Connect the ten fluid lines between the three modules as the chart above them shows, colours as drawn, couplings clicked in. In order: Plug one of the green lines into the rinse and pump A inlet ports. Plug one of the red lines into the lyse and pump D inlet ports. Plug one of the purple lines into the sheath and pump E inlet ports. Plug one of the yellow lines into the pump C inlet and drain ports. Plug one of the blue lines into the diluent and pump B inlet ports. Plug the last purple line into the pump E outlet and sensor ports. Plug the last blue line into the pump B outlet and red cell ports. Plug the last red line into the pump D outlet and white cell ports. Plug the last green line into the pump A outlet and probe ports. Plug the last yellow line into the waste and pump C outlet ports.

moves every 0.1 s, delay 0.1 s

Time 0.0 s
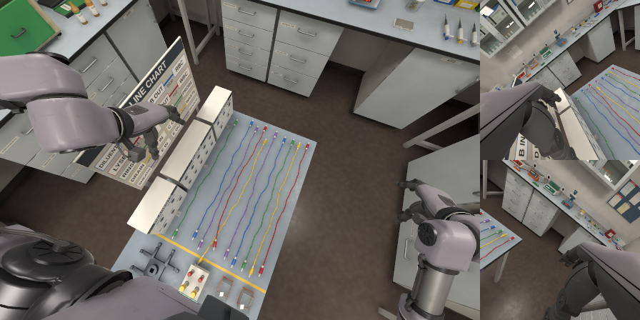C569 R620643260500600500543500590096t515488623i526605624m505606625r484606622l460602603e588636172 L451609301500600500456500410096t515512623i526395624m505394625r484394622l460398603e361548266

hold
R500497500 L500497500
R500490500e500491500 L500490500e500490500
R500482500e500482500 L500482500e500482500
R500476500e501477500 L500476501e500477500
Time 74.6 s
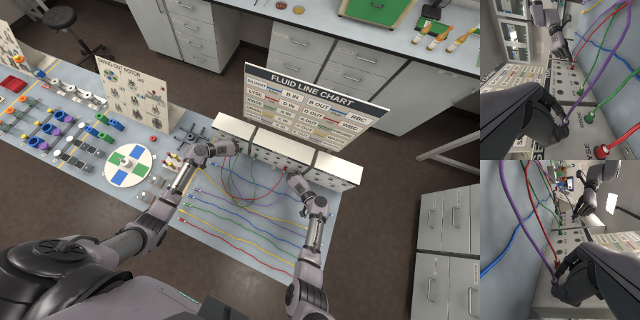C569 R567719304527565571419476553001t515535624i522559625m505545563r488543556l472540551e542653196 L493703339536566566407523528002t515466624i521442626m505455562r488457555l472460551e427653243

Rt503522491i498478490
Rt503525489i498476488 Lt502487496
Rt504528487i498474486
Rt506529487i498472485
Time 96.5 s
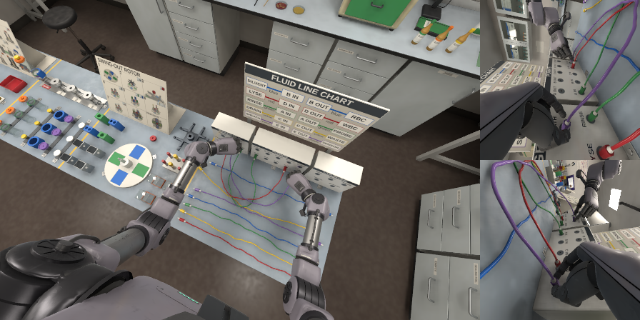C569 R566719305526570566419478555001t514535624i521558625m505545563r488543556l472540551e540652198 L494702341535567565406522527011t515472624i522436626m505456574r489460566l473462559e429653245

Rt504526489i498477489
Rt505528487i498475487
R501499503t507530487i498474486
R500499502
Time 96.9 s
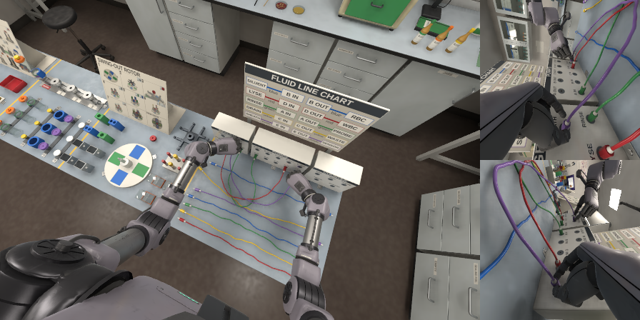C569 R566719305526571566419479555000t512536624i521557625m505545563r488543556l472540551e540652198 L494702341535568565406522527011t515472624i522436626m505456574r489460566l473462559e429653245

R499499498t508529487
R497500493
R497501493t508525489i498477488
Rt508517494i498484493m500500499
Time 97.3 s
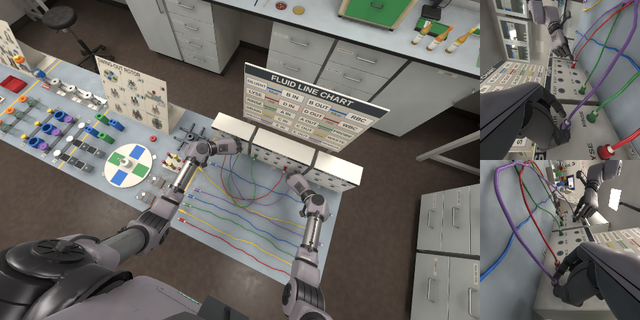C569 R565719303526570566419478555000t510537624i521557625m505545563r488543556l472540551e539653195 L494702341535567565406522527011t515472624i522436626m505456574r489460566l473462559e429653245

Rt508512496i499489495
hold
hold
Rt504513496m500500501
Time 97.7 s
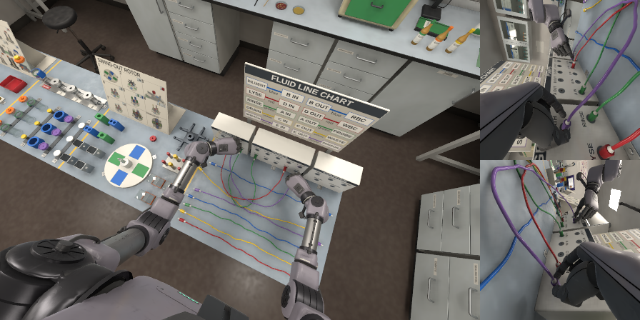C569 R565719303526570566419478555001t514536624i521559625m505545562r488543556l472540551e539653195 L494702341535567565406522527011t515472624i522436626m505456574r489460566l473462559e429653245

hold
hold
hold
hold
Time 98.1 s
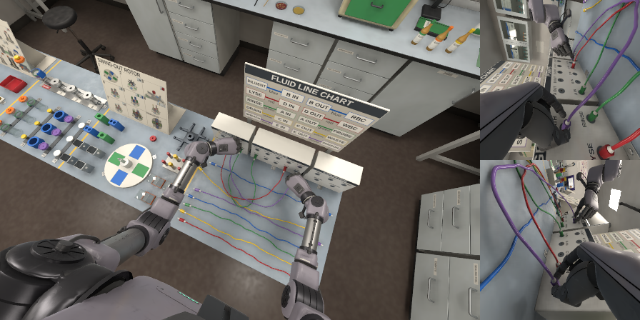C569 R565719303526570566419478555001t514535624i521559625m505545563r488543556l472540551e539653195 L494702341535567565406522527011t515472624i522436626m505456574r489460566l473462559e429653245

hold
R503500502497494502500
R505499505495490503500
R507498507497493502500t503515495i499486495
R503500505499497501500t503514496i499488496
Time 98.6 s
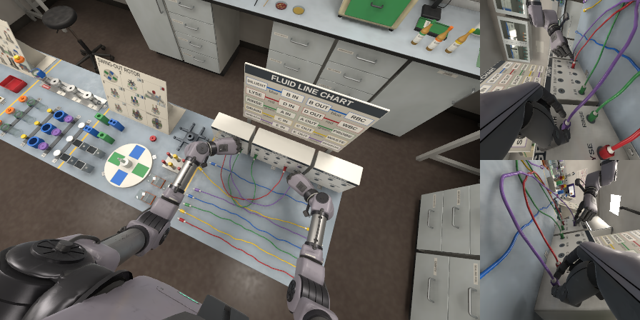C569 R567719304519573565415478549001t514535624i521559625m505545563r488543556l472540551e543652199 L494702341535567565406522527011t515472624i522436626m505456574r489460566l473462559e429653245

R501500502
R501499502
Rt503515495i499486495
Rt503518493i498483493
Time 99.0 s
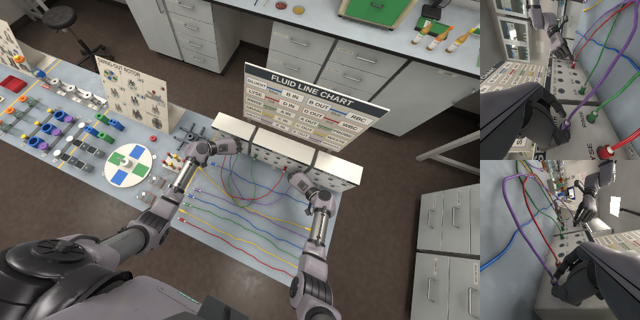C569 R567719305518574565415478548001t514536624i521559625m505545563r488543556l472540551e545651201 L494702341535567565406522527011t515472624i522436626m505456574r489460566l473462559e429653245

R501499502500500500500t503521492i498480491
Rt504524490i498478489
Rt505526488i498475487
Rt507529487i498473486
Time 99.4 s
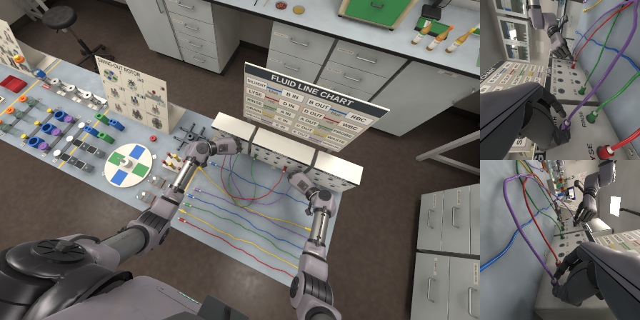C569 R567719304518574565415478548000t512536624i521558625m505545563r488543556l472540551e545651201 L494702341535567565406522527011t515472624i522436626m505456574r489460566l473462559e429653245

hold
R499499499
R497500494
R496501492t508528487
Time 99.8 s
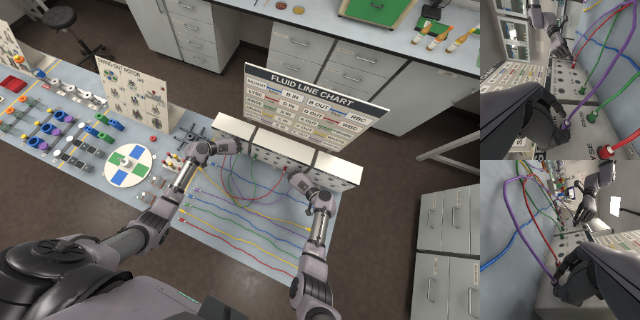C569 R567719304518574565415478548000t511537624i521558625m505545563r488543556l472540551e545651200 L494702341535567565406522527011t515472624i522436626m505456574r489460566l473462559e429653245

Rt508520492i499482492m500500499
Rt507512496i499489496
R501499501t508512496
hold
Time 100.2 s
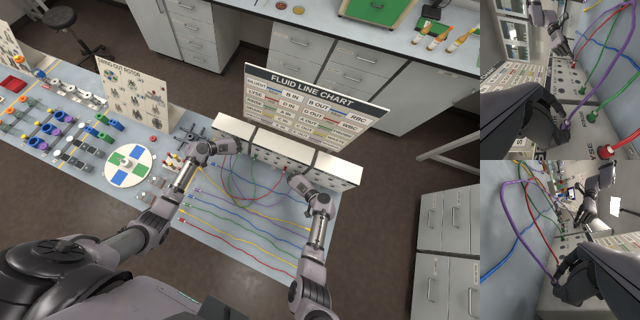C569 R566719302518574565415478548001t513536624i521558625m505545562r488543556l472540551e544652198 L494702341535567565406522527011t515472624i522436626m505456574r489460566l473462559e429653245

Rt505513496
hold
hold
hold
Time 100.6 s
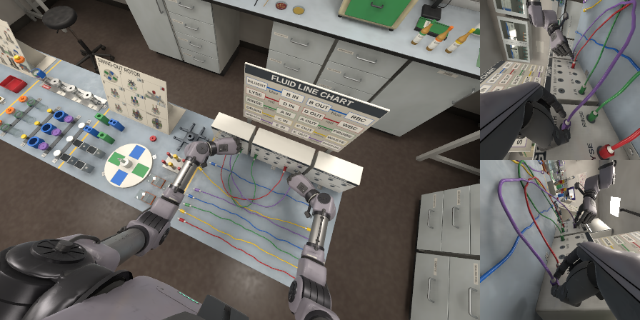C569 R566719302518574565415478548001t515535624i521559625m505545562r488543556l472540551e544652198 L494702341535567565406522527011t515472624i522436626m505456574r489460566l473462559e429653245

Rt502514495m500500501
hold
hold
hold
hold
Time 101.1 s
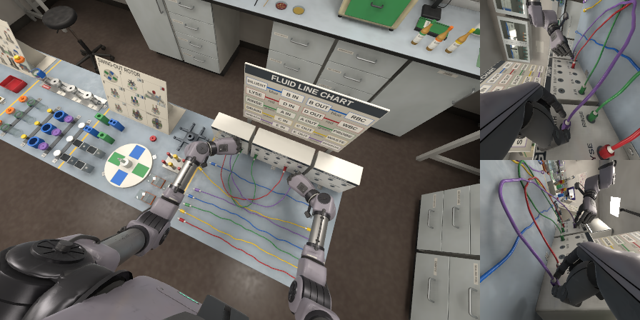C569 R566719302518574565415478548001t514536624i521559625m505545563r488543556l472540551e544652198 L494702341535567565406522527011t515472624i522436626m505456574r489460566l473462559e429653245

R502500502
R503501505
R504500506
R502500505
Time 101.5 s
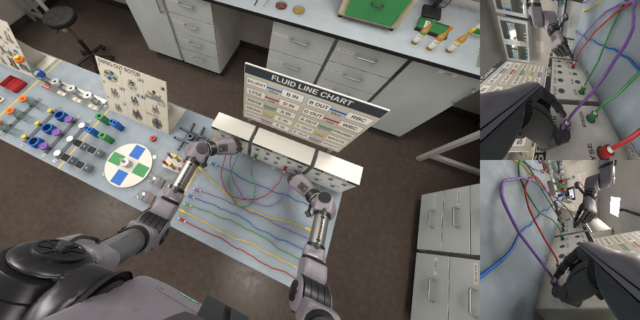C569 R567719304518574565415478548001t514536624i521559625m505545563r488543556l472540551e545651200 L494702341535567565406522527011t515472624i522436626m505456574r489460566l473462559e429653245

R501500503
hold
hold
R501500501
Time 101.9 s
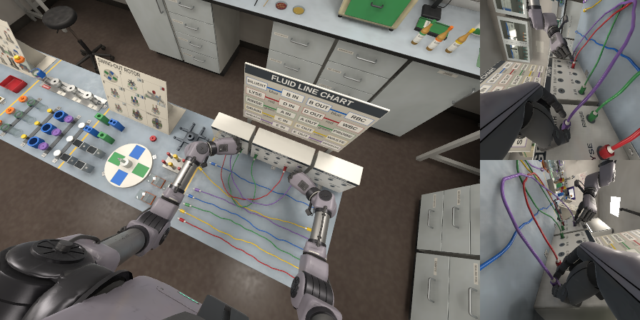C569 R568719305518574565415478548001t514536624i521559625m505545563r488543556l472540551e546651201 L494702341535567565406522527011t515472624i522436626m505456574r489460566l473462559e429653245

hold
hold
Rt504514495i499486494
Rt504517494i499483493
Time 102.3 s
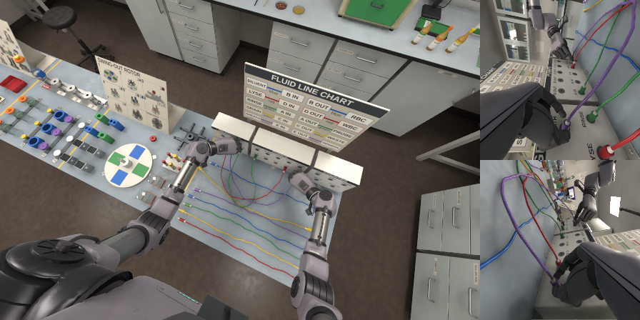C569 R568719305518574565415478548001t514536624i521559625m505545563r488543556l472540551e546651201 L494702341535567565406522527011t515472624i522436626m505456574r489460566l473462559e429653245

Rt504522492i498479490
R501499503t503514495i499486494m500500499
R501499504t504516495i499485494
R501499505t505519493i499482492
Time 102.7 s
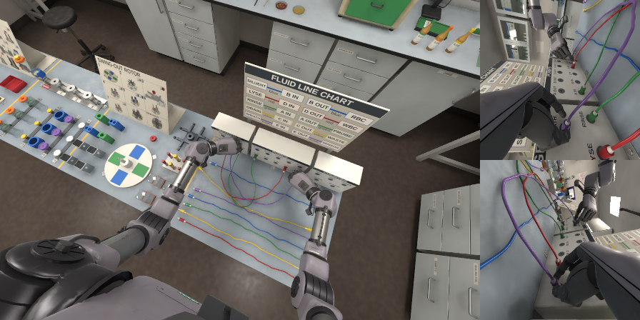C569 R568719305518574565415478548001t513536624i521558625m505545562r488543556l472540551e546651202 L494702341535567565406522527011t515472624i522436626m505456574r489460566l473462559e429653245

R501499505t505522491i498480490
R502498505t505525490i498477489m500500501
Rt505528488i498475487
Rt506529487i498474486
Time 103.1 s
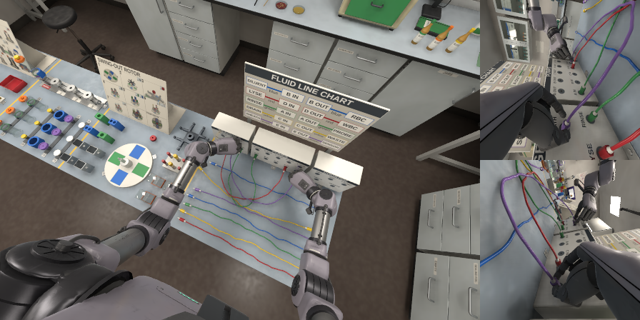C569 R568719305517574565415478548000t513536624i521558624m505545562r488543556l472540551e546651202 L494702341535568565406522527011t515472624i522436626m505456574r489460566l473462559e429653245

hold
hold
R499498506
R498498507
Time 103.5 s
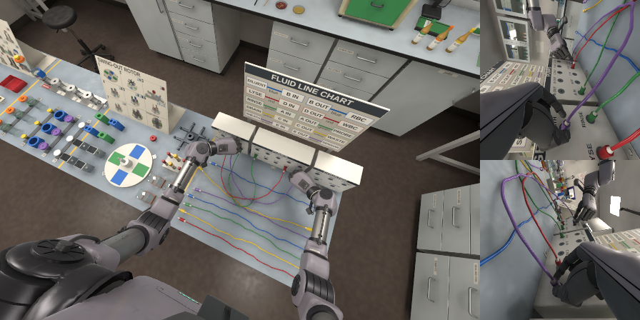C570 R568719305518574565415478548000t513536624i521557624m505545563r488543556l472540551e546651202 L494702341535568565406522527011t515472624i522436626m505456574r489460566l473462559e429653245

R498498507
R499498507
R500498508
R500497509
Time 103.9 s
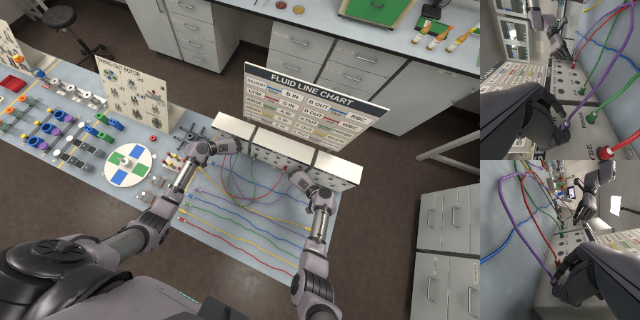C570 R568719306518574564415479548000t513536624i521557624m505545563r488543556l472540551e546651203 L494702341535568565406522527011t515472624i522436626m505456574r489460566l473462559e429653245

R501497510
R501496512
R502496513
R503495513
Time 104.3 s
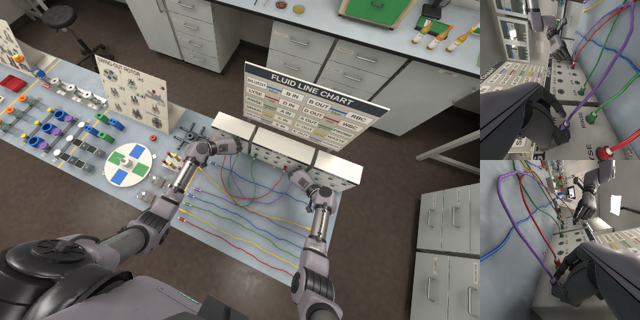C570 R568719307517575564415479548001t515536624i521557624m505545563r488543556l472540551e546650204 L494702340535568565406522527011t515472624i522436626m505456574r489460566l473462559e429653245

hold
hold
Rt503529487i498475487
R501498506501500500500t501514495i499488495 L500499501
